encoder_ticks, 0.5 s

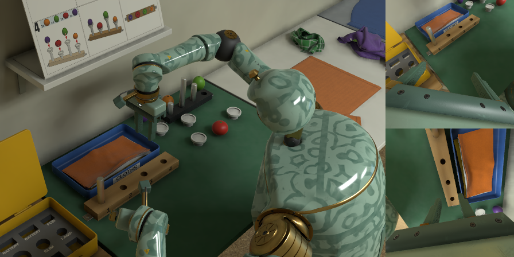R joints 126 37 -98 98 -111 113 -38, 538 -170 181, 0 0 -100, 88 -47 0, 40. L joints 60 55 -38 136 99 -80 7, 469 122 134, 34 -65 -68, -94 -22 -26, 110. Torso joints 187. Base. Camera 172 1055 1172, 15 -78 -60, -97 -24 7
3479,2467,936,3162,789,3329,1611,40,2727,2679,1612,3595,3173,1140,2123,110,187,0,0,2048

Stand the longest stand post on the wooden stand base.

3535,2664,899,3295,775,3367,1526,40,2728,2678,1611,3596,3172,1138,2124,110,187,0,0,2048
